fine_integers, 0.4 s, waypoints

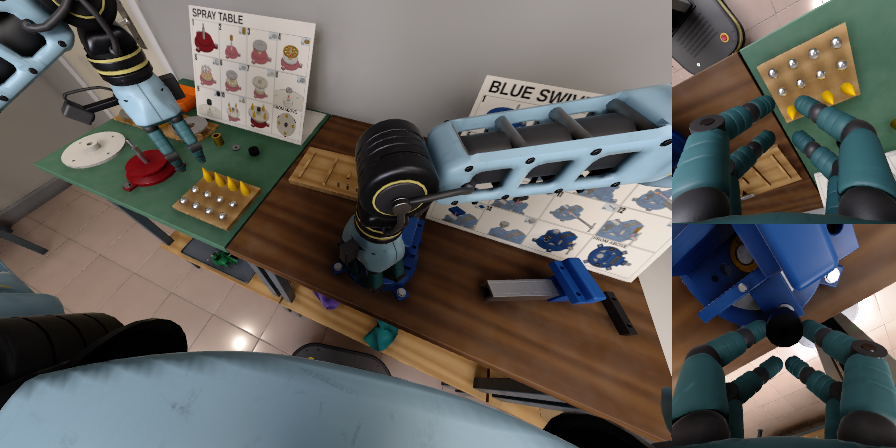R 283 -7 92, 0 0 -100, -71 -71 0, 25, tips 19 -20 130, 19 21 130, -19 9 128, -19 -9 128. L 399 351 181, 0 0 -100, 62 79 0, 16, tips 19 17 131, 19 -16 131, -19 -16 131, -19 16 131. Base. Camera 123 16 454, 55 10 -83, 19 -98 0
28326,-681,9174,29014,-11984,-6,2485,1860,-1998,13011,1857,2107,13025,-1857,862,12803,-1857,-890,12792,39949,35072,18088,10246,29683,-41,1600,1880,1658,13104,1857,-1563,13074,-1857,-1597,13077,-1857,1574,13087,0,0,0

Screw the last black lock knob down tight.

30030,-113,9220,19793,-24392,42,1138,1859,-2083,12992,1857,2256,13018,-1857,1329,12885,-1857,-1386,12875,39933,35026,18116,10248,29680,-44,1605,1926,1580,13108,1857,-1597,13084,-1857,-1631,13088,-1857,1609,13098,-13,-5,-1
